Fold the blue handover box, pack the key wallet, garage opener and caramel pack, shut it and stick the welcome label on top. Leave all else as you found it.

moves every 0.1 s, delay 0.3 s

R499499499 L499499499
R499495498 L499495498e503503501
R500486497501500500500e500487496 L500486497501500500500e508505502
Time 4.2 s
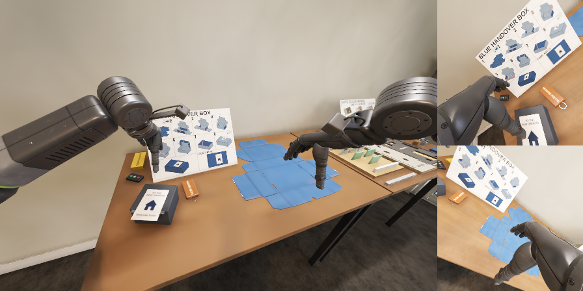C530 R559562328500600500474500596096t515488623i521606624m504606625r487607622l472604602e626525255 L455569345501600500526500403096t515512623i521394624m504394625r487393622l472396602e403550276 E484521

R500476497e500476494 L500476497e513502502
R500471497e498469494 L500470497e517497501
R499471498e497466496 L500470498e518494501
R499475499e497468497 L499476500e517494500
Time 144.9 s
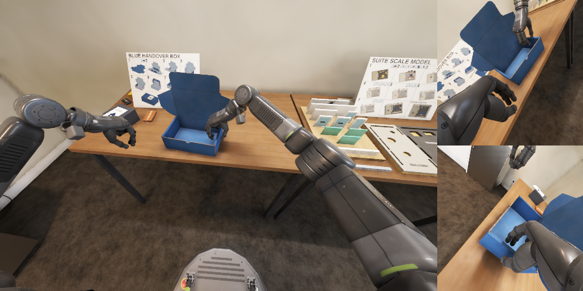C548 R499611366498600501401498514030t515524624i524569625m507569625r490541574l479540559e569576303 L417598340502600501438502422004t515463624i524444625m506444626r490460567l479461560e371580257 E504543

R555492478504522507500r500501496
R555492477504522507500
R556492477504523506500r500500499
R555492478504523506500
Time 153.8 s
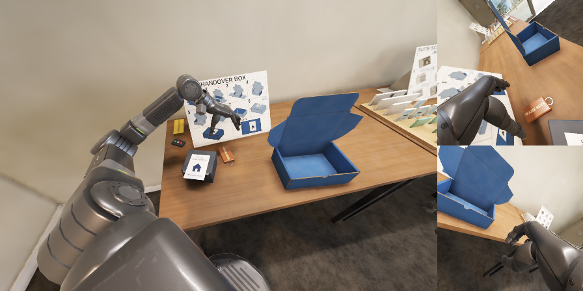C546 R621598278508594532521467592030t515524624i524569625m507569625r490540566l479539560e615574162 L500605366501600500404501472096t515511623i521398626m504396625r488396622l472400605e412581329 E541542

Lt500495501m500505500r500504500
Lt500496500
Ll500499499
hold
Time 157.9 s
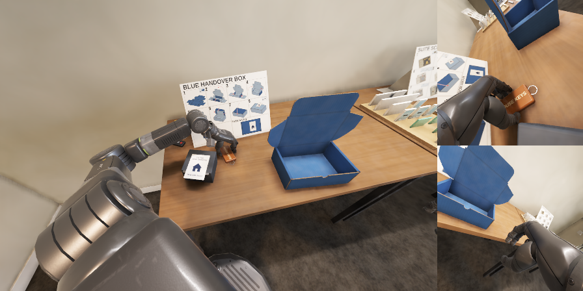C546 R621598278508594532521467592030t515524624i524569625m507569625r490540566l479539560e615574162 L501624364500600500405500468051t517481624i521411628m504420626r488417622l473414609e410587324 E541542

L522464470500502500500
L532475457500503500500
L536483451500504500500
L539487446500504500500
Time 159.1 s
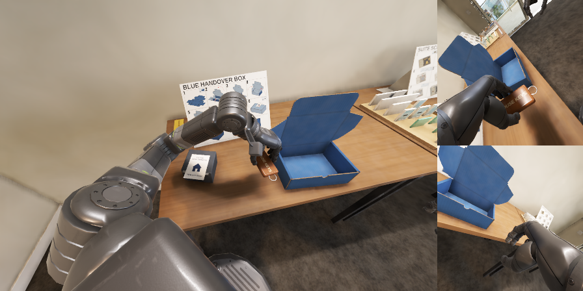C545 R621598278508594532521467592030t515524624i524569625m507569625r490540566l479539560e615574162 L539596322499600500402499479049t515482624i520415629m504420626r488417622l473416609e455593338 E541542

L562506521500504499500
L562506523500504499500
L562506523500504499500
L561506522501503499500
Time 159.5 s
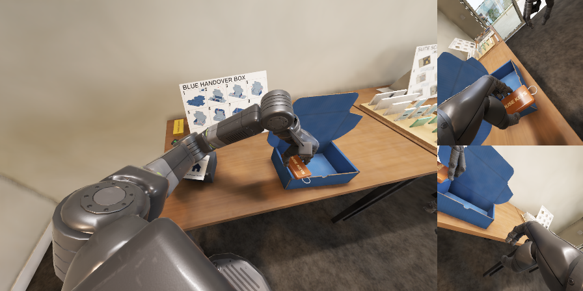C545 R620598278508594532521467592030t515524624i524569625m507569625r490540566l479539560e615574162 L561598325499600499401499484049t515482624i520415629m504420626r488417622l473416609e476591337 E541542

L558505521501503498500
L537503514
hold
hold
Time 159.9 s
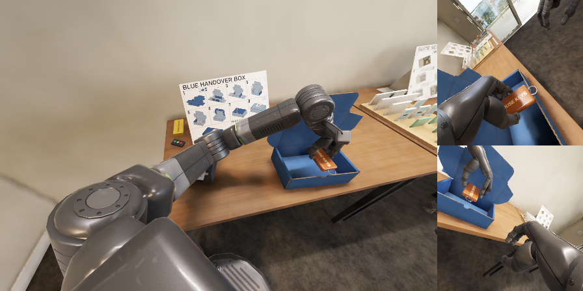C546 R620598278508594532521467592030t515524624i524569625m507569625r490540566l479539560e615574162 L587601333498600499401498489049t515482624i520415629m504420626r488417622l473416609e495585332 E541542

L497499502500500499500
hold
hold
L497512512
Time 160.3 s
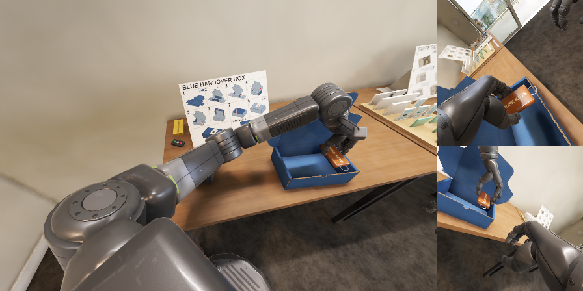C545 R620598278508594532521467592030t515524624i524569625m507569625r490540566l479539560e615574162 L593601336499600500400499490049t515482624i520415629m504420626r488417622l473416609e498583331 E541542

L495526521
L495539519
L497542508
L498541502
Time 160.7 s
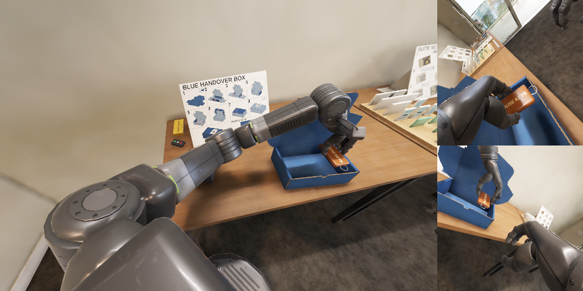C545 R620598278508594532521467592030t515524624i524569625m507569625r490540566l479539560e615574163 L593605339499600500400499490049t515482624i520415629m504420626r488417622l473416609e496585331 E541542

L498535500
L499527499
L499520499
L499510500
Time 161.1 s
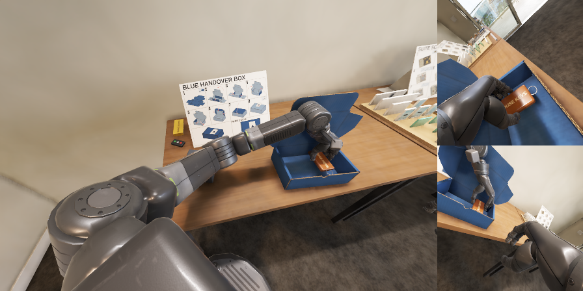C546 R620598278508594532521467592030t515524624i524569625m507569625r490540566l479539560e615574162 L592621342499600500400499490049t515482624i520415629m504420626r488417622l473416609e494592328 E541542

Lt498486498i500496499m501514497l500501500
hold
hold
Lt499493499i500498500m500507499
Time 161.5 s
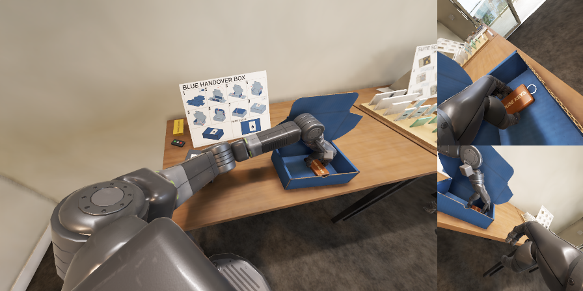C545 R620598278508594532521467592030t515524624i524569625m507569625r490540566l479539560e615574162 L592628342500600500400500490049t515482624i520415629m504421626r488417622l473416609e493595327 E541542

Lt500500499i500499500m499500500l500499500
L498499500t500501500m500499500r500499500l500498500
L498496500t500501500i500498500m500498500r500498500l500497500
L499481500t500502500m500498500r500497500
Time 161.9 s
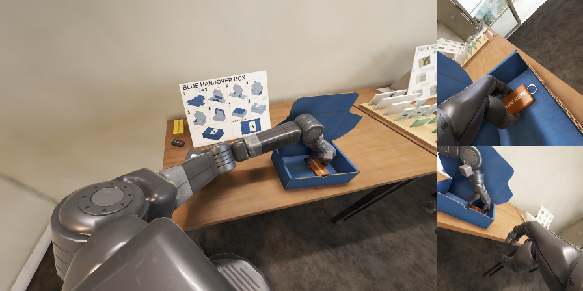C545 R620598278508594532521467592030t515524624i524569625m507569625r490540566l479539560e615574162 L592628342500600500400500490050t515483624i520415629m504420626r488417622l472417609e493595327 E541542

L499464500t500503500m500497500r500496500
L499453499t500504500i500497500m500496500r500495500l500496500
L499452496t500509500i500489498m500493500r500496500l500496499
L500454488t500509500i500486497
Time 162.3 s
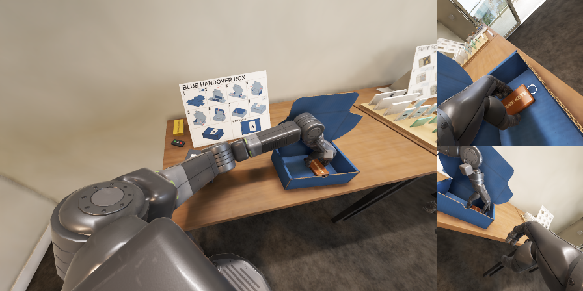C546 R620598278508594532521467592030t515524624i524569625m507569625r490540566l479539560e615574162 L592624342500600500400500490054t515485624i520414629m504418626r488415622l472414609e494592328 E541542

L501459480l500499500
L501473483
hold
Li501500500
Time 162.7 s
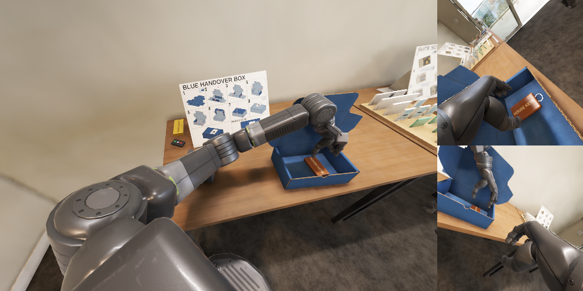C546 R620598278508594532521467592030t515524624i524569625m507569625r490540566l479539560e615574162 L593606339500600500400500490072t515493624i520402627m504411626r488411622l473412610e497585330 E541542

Li501500499
hold
Li500502499
Li500503499
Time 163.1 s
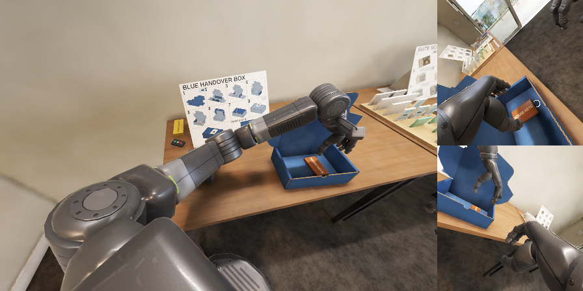C545 R620598278508594532521467592030t515524624i524569625m507569625r490540566l479539560e615574162 L593602336500600500400499490074t515495624i521401626m504411626r488411622l472410609e498584330 E541542

L498498500
Li500500498
Li500503499
Li500504499
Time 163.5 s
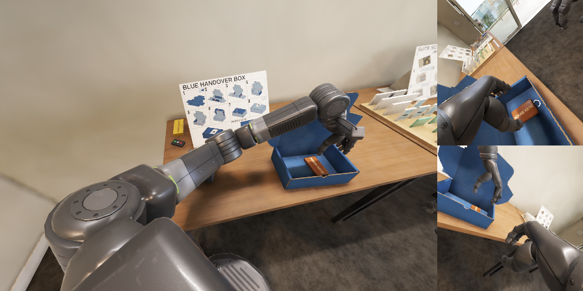C545 R620598278508594532521467592030t515524624i524569625m507569625r490540566l479539560e615574162 L593602336500600500400499490072t515495624i521406627m504411626r488411622l472410609e498584330 E541542

Li500504500
hold
L484498497t500501500m500499499r500499500l500498499
L460496493
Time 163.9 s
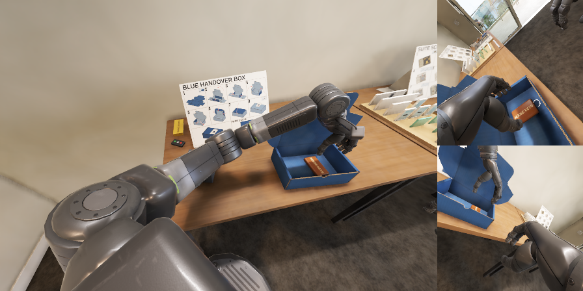C545 R620598278508594532521467592030t515524624i524569625m507569625r490540566l479539560e615574162 L593601336499600500400499490070t515495624i521410625m504411626r488411622l472410609e498584330 E541542

L439494490i500499500m500499500e451516517
L431493489
L431494488
L432495488
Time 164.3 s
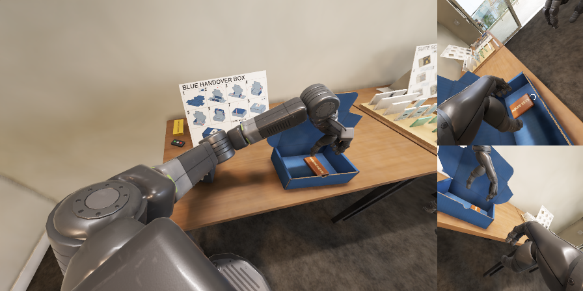C545 R620598278508594532521467592030t515524624i524569625m507569625r490540566l479539560e614574162 L580600334500600500400500490071t515496624i521410626m504410625r488410622l473411609e487588334 E541542

L432495488
L431494489
L431495491499499501500
L430496496499497501500
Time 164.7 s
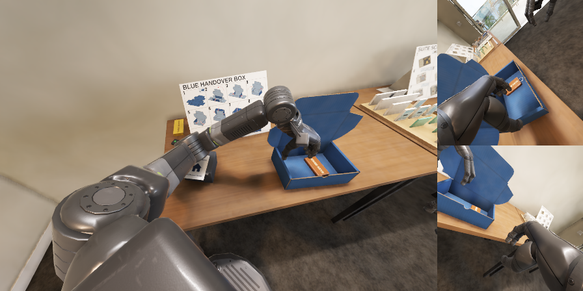C546 R620598278508594532521467592030t515524624i524569625m507569625r490540566l479539560e615574162 L550598329500600500400501490071t515496624i521410626m504409626r488410622l473412609e465593338 E541542

L431498502499495501500
L432499508500493501500
L440500511500492501500
L454501511499493501500
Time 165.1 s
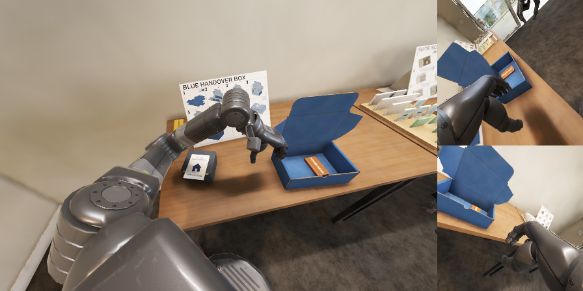C546 R620598278508594532521467592030t515524624i524569625m507569625r490540566l479539560e615574162 L527597328500600500401500486071t515496624i521410626m504409626r488410622l473412609e439591337 E541542

L466501511499494500500
L471502511500494500500
L472501510500494501500e463472481
L472501510500495501500e472491479
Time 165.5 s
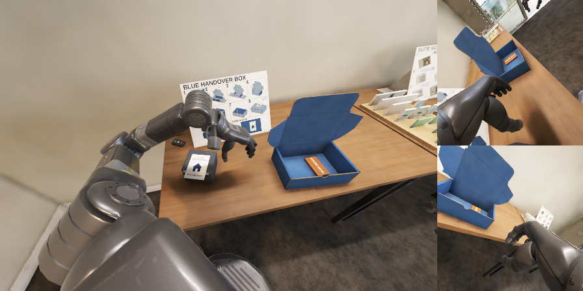C545 R621598278508594532521467592030t515524624i524569625m507569625r490540566l479539560e616574162 L506597333500600500403500476071t515496624i521410626m504409626r488410622l473412609e413582329 E541542

L471501511500495500500e482516476
L469502512500494500500
L467502512500493500500
L457502516500491501500
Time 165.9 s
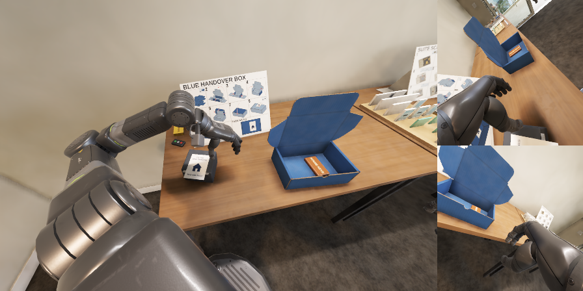C546 R621598278508594532521467592030t515524624i524569625m507569625r490540566l479539560e615573162 L495598337500600500405500468071t515496624i521410626m504409626r488410622l473412609e401578321 E541542

L445503520500489501500
L437504523500487501500
L436504525500486501500
L438505530499484501500
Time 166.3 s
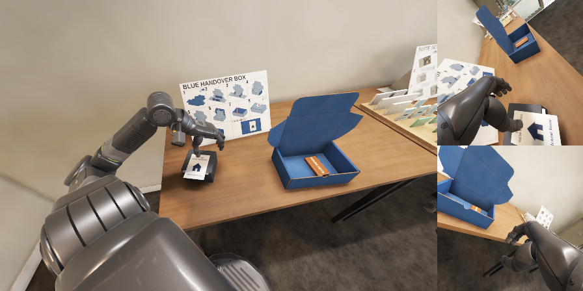C546 R620598278508594532521467592030t515524624i524569625m507569625r490540566l479539560e615573162 L476599344501600500410501456071t515496624i521410626m504409626r488410622l473412609e398594307 E541542

L444506535499482501500
L453508543500478501500
L463508550500474501500
L474509556500471501500
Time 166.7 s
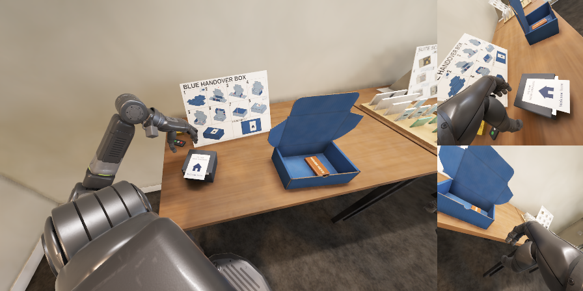C546 R621598278508594533521467592030t515524624i524569625m507569625r490540566l479539560e616574162 L455601354501600500420501440071t515496624i521410626m504409626r488410622l473412609e398602296 E541542

L482510558500470501500
L488519550501474501500
L492527537501481500500
L497522521501489500500
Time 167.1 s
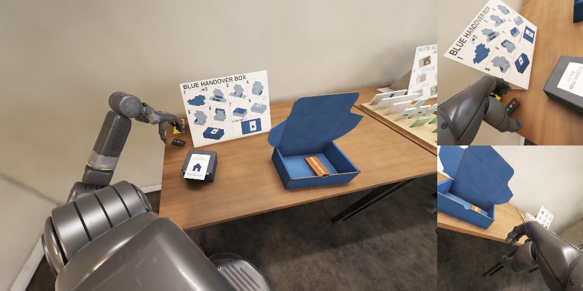C546 R621598278508594532521467592030t515524624i524569625m507569625r490540566l479539560e616574162 L443604374501600499447500415071t515496624i521410626m504409626r488410622l473412609e398599300 E541542

L500510508
hold
hold
hold
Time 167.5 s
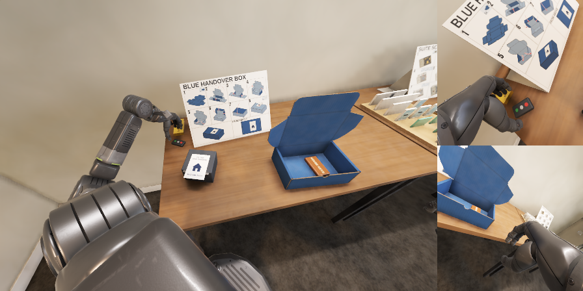C546 R621598278508594532521467592030t515524624i524569625m507569625r490540566l479539560e616574162 L440612384500600499464500407071t515496624i521410626m504409626r488410622l473412609e399599301 E541542

hold
L502500500
L503500501
hold
hold
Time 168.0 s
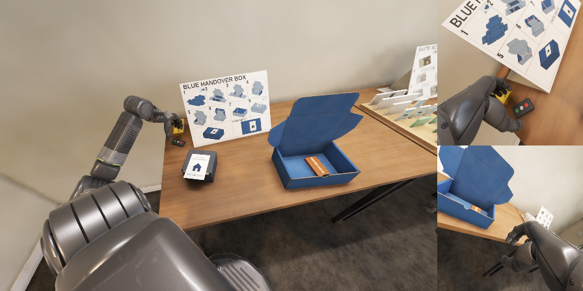C546 R621598278508594532521467592030t515524624i524569625m507569625r490540566l479539560e616574162 L441612384500600500464500407071t515496624i521410626m504409626r488410622l473412609e399600301 E541542

hold
L502512500t500496500i500503500m500504500r500503500l499501500
L503524501t500495500i500504500m500505500r500504500l499502500
L503530501t500495500i500504500m500505500r500504500l499502500
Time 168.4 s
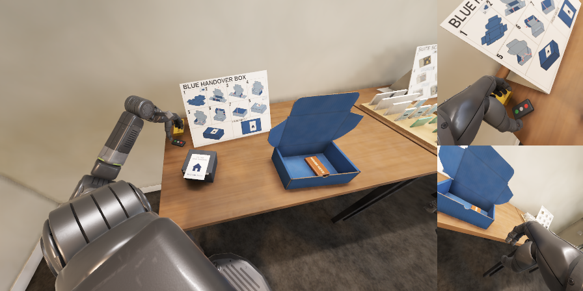C546 R621598278508594532521467592030t515524624i524569625m507569625r490540566l479539560e616574162 L441613385500600500464500407071t515496624i521410626m504410626r488410622l473412609e399600302 E541542

L501525501t500495500i500504500m500505500r500504500l499499499
L500523500t500496500i500504500m500505500r500504500l499497498
L500521500t500496500i500504500m500505500r500505500
L501513500t500496500i500504500m500505500r500505500l499492498
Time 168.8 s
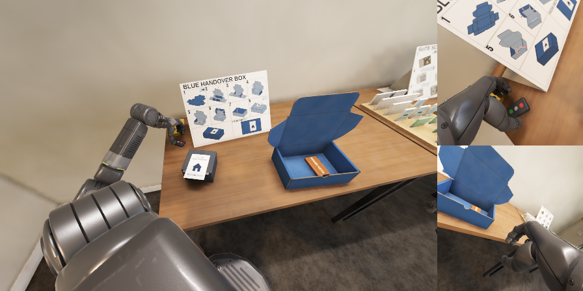C546 R621598278508594532521467592030t515524624i524569625m507569625r490540566l479539560e616574162 L442623385500600500464500407061t515491624i521414626m504415626r488414622l473418611e400603298 E541542

Lt500496500i500505500m500505500r500505500
Lt500496500i500505500m500506500r500505500
Lt500496500i500505500m500506500r500505500
Lt499496500i500505500m500506500r500505500
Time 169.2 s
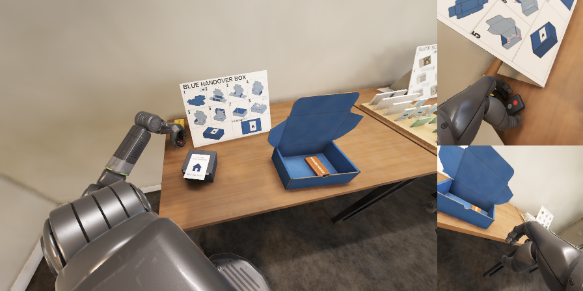C546 R621598278508594532521467592030t515524624i524569625m507569625r490540566l479539560e616574162 L442628385500600500464500407051t515486624i521419626m504421626r488420622l472412610e401605297 E541542

L500499500500500501500t499496500i500506500m500506500r500506500
Lt500496500i500506500m500506500r500506500
Lt500496500i500506500m500506500r500506500
Lt500501500i500506500m500501500r500506500
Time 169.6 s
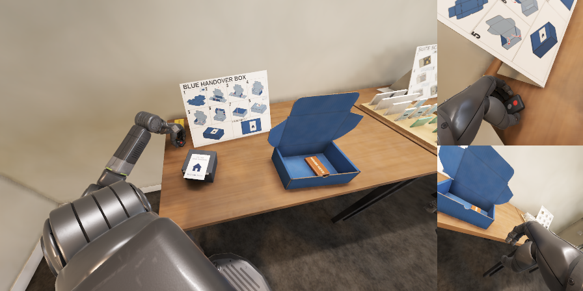C546 R621598278508594532521467592030t515524624i524569625m507569625r490540566l479539560e616574162 L442628385500600500464500407039t515481624i521426626m504429626r488426622l472410609e401605297 E541542

Li500506500m500500499r500506500
Lt500495499i500502499m500503499r500506500
Lt501485497i500504498m500505498r500502499
Lt501477495i500507497m500507498r500503499
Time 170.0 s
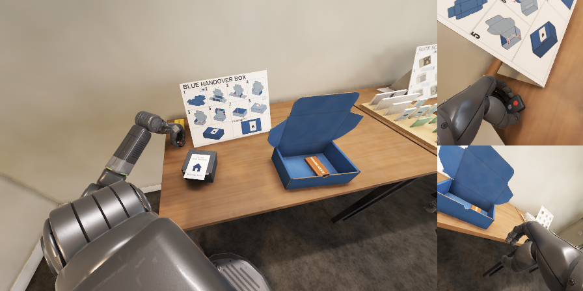C546 R621598278508594532521467592030t515524624i524569625m507569625r490540566l479539560e616574162 L442628385499600500464500407036t515483625i521433626m504431626r488434622l472410609e401605297 E541542

Lt501477495i500509498l501501500
Lr500503499
Lm501506498
Lt499480495i500510497l500501500
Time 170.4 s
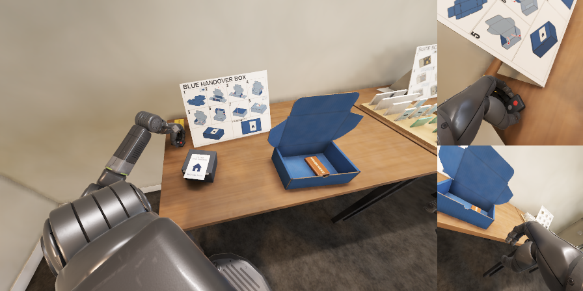C546 R621598278508594532521467592030t515524624i524569625m507569625r490540566l479539560e616574162 L442628385499600500464500407033t516480624i521432625m503433625r488434622l472411609e401605297 E541542

L501489500
L501471500
L502456497500502500500
L504450491500504500500i499510498l500501500
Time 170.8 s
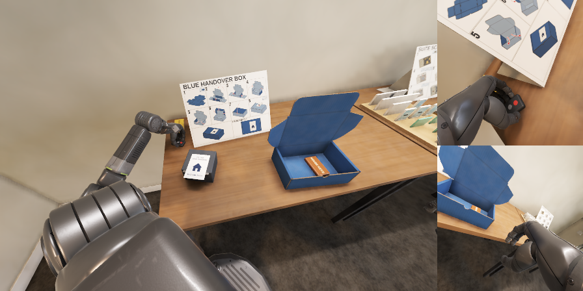C546 R621598278508594532521467592030t515524624i524569625m507569625r490540566l479539560e616574162 L442627385499600500464500407033t516480624i521432625m504433625r488434622l473412609e401605297 E541542

L510456477500510500500
L518465459500519500500
L526474446499525500500e495500490
L532480442499526500500e496501491
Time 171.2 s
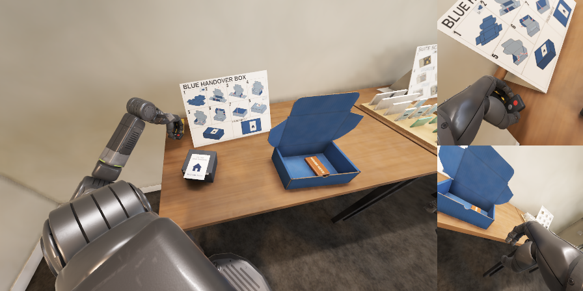C546 R621598278508594532521467592030t515524624i524569625m507569625r490540566l479539560e616574162 L443610381500600500458500409033t516480624i521432625m504433625r487434622l473413609e399599301 E541542

L540484447499525500500e499499499
L549490454499523500500e501495508
L557493461499520500500
L561497466499518500500
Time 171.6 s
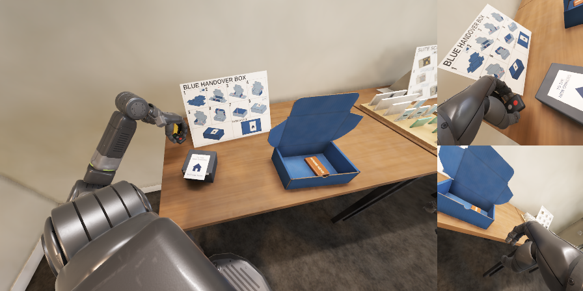C545 R621598278508594532521467592030t515524624i524569625m507569625r490540566l479539560e616574163 L458601358499600501427500431033t516480624i521432625m504433625r487434622l473413609e398600299 E541542

L563498469499516499500t498480496m500507498l500501500
L565498470499516499500
L557499473500514499500
L542499480500510499500e504453531
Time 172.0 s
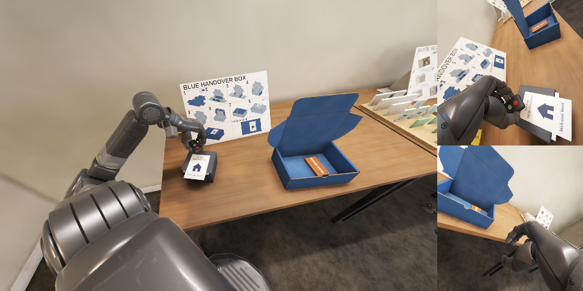C545 R621598278508594532521467592030t515524624i524569625m507569625r490540566l479539560e616574162 L482599344499600500413499451033t516480624i521432625m504433625r487434622l473414609e399593308 E541542

L531500485499508498500
L525499488499506498500e509477518
L525499489499506499500e522504519
L532499487500507499500
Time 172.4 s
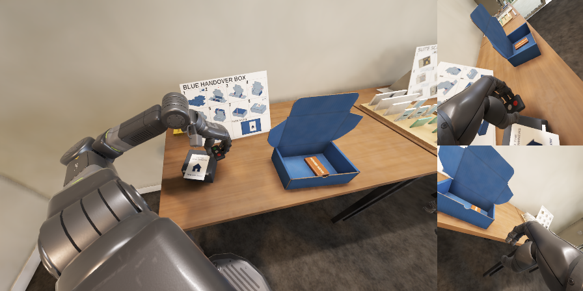C545 R621598278508594532521467592030t515524624i524569625m507569625r490540566l479539560e615574162 L498599337499600500407499464033t515480624i521432625m504433625r487434622l473414609e400574322 E541542

L542500483500509499500
L550499479500511499500
L558498478500512500500
L563498481500512500500
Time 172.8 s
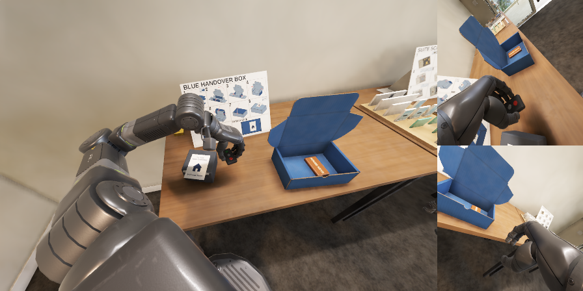C546 R621598278508594532521467592030t515524624i524569625m507569625r490540566l479539560e616574162 L512599331500600500403500474033t515480624i521432625m504433625r487434622l473414609e414582330 E541542

L564499488500510500500
L564500494500507499500
L564501502
L563502507
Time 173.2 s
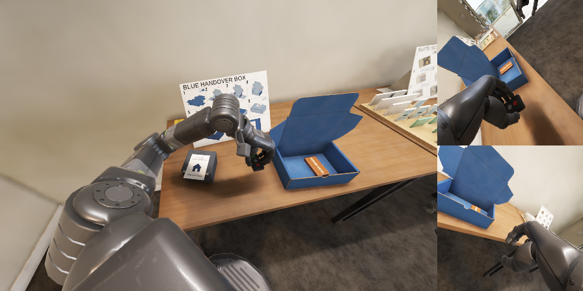C545 R620598278508594532521467592030t515524624i524569625m507569625r490540566l479539560e615574162 L533599325499600500401499488033t515480624i521432625m504433625r487434622l473414609e445592338 E541542

L562502511
L562502512501500499500
L562501512
L562501512
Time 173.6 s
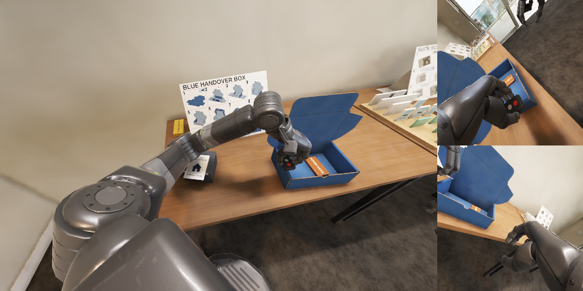C545 R620598278508594532521467592030t515524624i524569625m507569625r490540566l479539560e615574162 L558600326499600500400499491033t515480624i521432625m504433625r487434622l473414609e470592338 E541542

L562501513
L557502512
L536501509
L514500504
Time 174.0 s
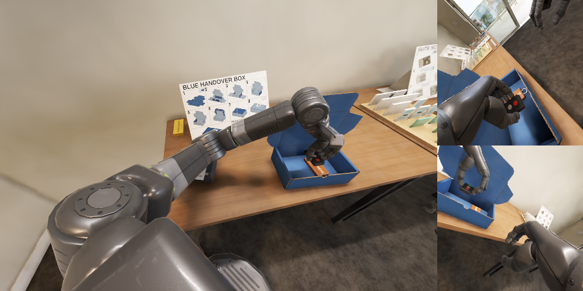C545 R620598278508594532521467592030t515524624i524569625m507569625r490540566l479539560e615574162 L584601331498600500400498491033t515480624i521432625m504433625r487434622l473414609e491587333 E541542

hold
L497499502
hold
hold
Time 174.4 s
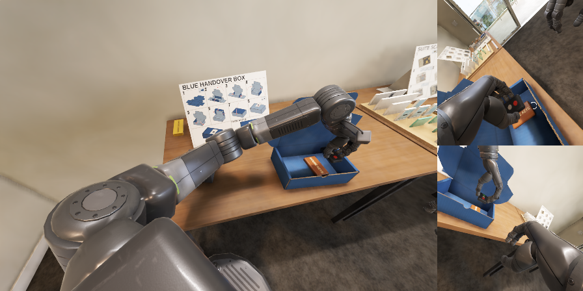C545 R620598278508594532521467592030t515524624i524569625m507569625r490540566l479539560e615574162 L594601332499600500400499491033t515480624i521432625m504433625r487434622l473414609e498584330 E541542

hold
L497499500
hold
L497499500
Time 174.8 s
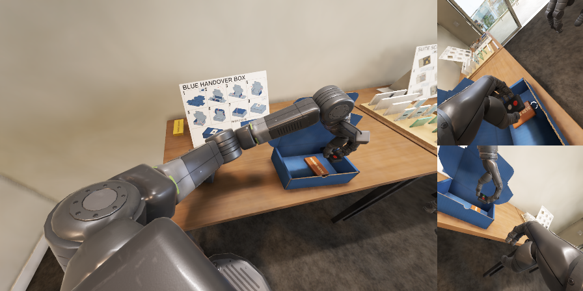C545 R620598278508594532521467592030t515524624i524569625m507569625r490540566l479539560e615574162 L594602333500600500400500491033t515480624i521432625m504433625r487434622l473414609e498584330 E541542

hold
hold
L501510511
L503522521
L503533519
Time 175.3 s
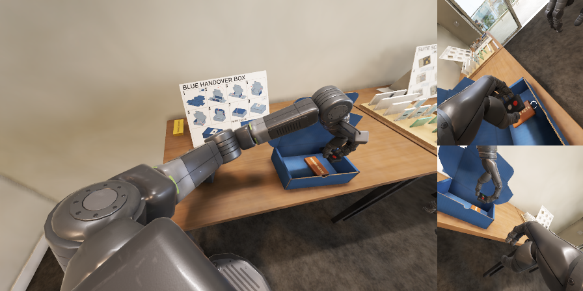C545 R620598278508594532521467592030t515524624i524569625m507569625r490540566l479539560e615574162 L593602333500600500400500491033t515480624i521432625m504433625r487434622l473414609e497584331 E541542

L501537510
L500535503
L499529500
L499522499
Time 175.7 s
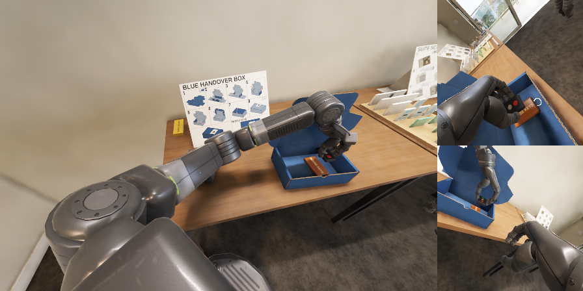C546 R620598278508594532521467592030t515524624i524569625m507569625r490540566l479539560e615574162 L594611339500600500400500491033t515480624i521432625m504433625r487434622l473414609e497588329 E541542

L498517500
L498509501
L498503500
R499499500
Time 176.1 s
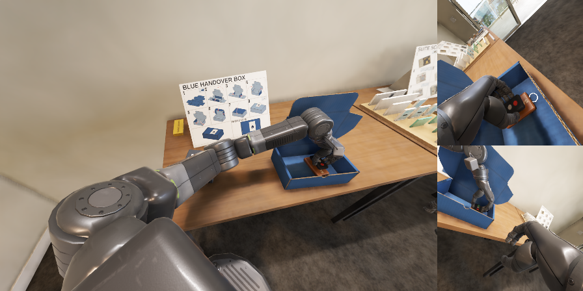C545 R620598278508594532521467592030t515524624i524569625m507569625r490540566l479539560e615574162 L595623339500600500400500491033t515480624i521432625m504433625r487434622l473414609e495592327 E541542

hold
hold
Lt499489498i500504499m500504499r501502499
L498500500t500499500i500500501m500501500r500501500
Lt500501500i500499500m500499500r500499500l500499500
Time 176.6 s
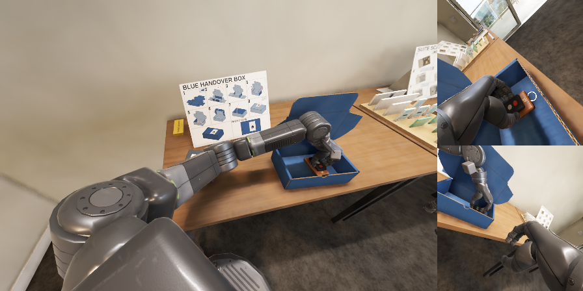C545 R620598278508594532521467592030t515524624i524569625m507569625r490540566l479539560e615574162 L595624339500600501400500491035t515482625i521431626m504432626r488433622l473414609e495593327 E541542

L498498500t500501500i500498500m500498500r500498500l500498500
L498485500t500502500m500497500r500497500l501500500
L499470500t500502500i500497500m500497500r500497500l501499500
L500459498t500506500i500492500m500491500r500490500l500494499
L499459494t500503500l499495499
L500460487t500501500l499498500
L500465482t500498500l500502501
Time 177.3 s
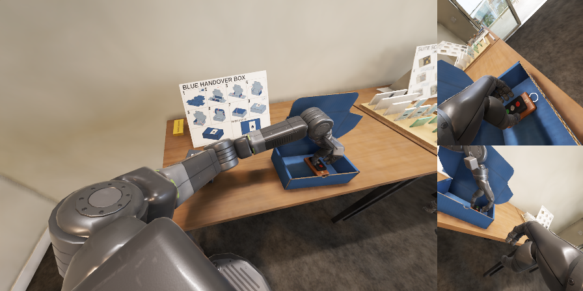C546 R620598278508594532521467592030t515524624i524569625m507569625r490540566l479539560e615574162 L594617339500600500400500490040t515484625i521428626m504429626r488430622l473412609e496589329 E541542

L500477485l500504501
L499490493l500502500
Ll500503500
Ll500504500
